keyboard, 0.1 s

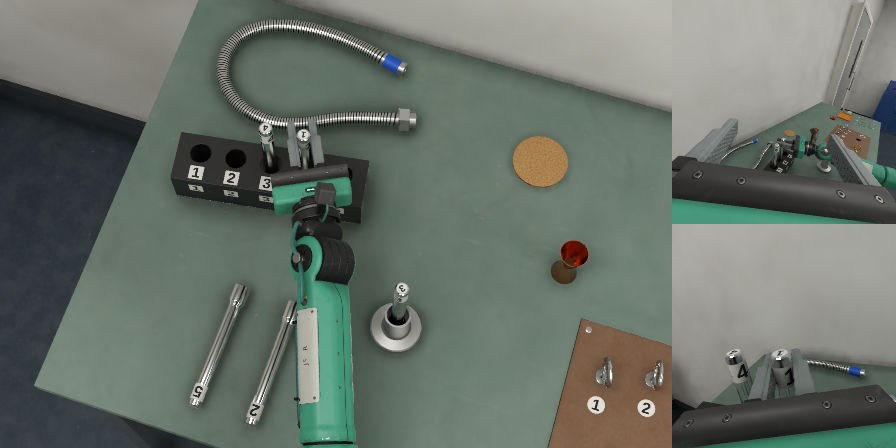R -62 1490 707, -15 1 99, 99 -1 15, 19. L -441 1191 603, 95 7 31, 31 3 -95, 110. Camera 1675, -1 94 35, 100 1 0

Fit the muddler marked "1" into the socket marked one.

R> r8 x18
